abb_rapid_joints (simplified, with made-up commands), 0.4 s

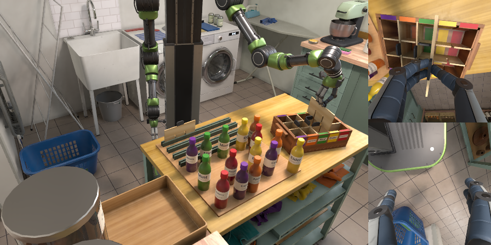R joints 3 -24 64 -1 -74 -1, 99 -224 573, 9 0 -100, 100 -1 9, 126, tips 0 -75 146, 12 74 147, -12 74 147. L joints 29 44 69 -30 -97 -122, 619 565 1072, 1 -11 -99, -8 99 -11, 0, tips 0 9 144, 12 -7 146, -12 -8 146. Torso joints 706. Base. Camera 1658 -284 1731, -82 14 -56, 16 99 1
T_ROB_R: MoveAbsJ [2.9,-24.3,63.6,-1.5,-73.9,-1.4], v10, fine, tool0;
T_ROB_R: g_MoveTo 126.1;
T_ROB_R: Set_thumb [0.0,-74.9,145.6];
T_ROB_R: Set_index [11.5,73.7,146.7];
T_ROB_R: Set_middle [-11.5,73.7,146.7];
T_ROB_L: MoveAbsJ [28.9,43.9,69.2,-30.5,-96.6,-122.1], v10, fine, tool0;
T_ROB_L: g_MoveTo 0.0;
T_ROB_L: Set_thumb [0.0,8.6,144.3];
T_ROB_L: Set_index [11.5,-7.0,146.2];
T_ROB_L: Set_middle [-11.5,-7.5,146.0];
Set_torso [706.1];
Set_base [0.0,0.0,0.0];

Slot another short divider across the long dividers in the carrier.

T_ROB_R: Set_index [11.5,73.6,146.8];
T_ROB_R: Set_middle [-11.5,73.6,146.8];
T_ROB_L: MoveAbsJ [28.8,43.0,68.6,-30.6,-95.5,-121.1], v30, fine, tool0;
T_ROB_L: Set_thumb [0.0,-10.6,134.2];
T_ROB_L: Set_index [11.5,12.7,135.4];
T_ROB_L: Set_middle [-11.5,9.7,137.4];
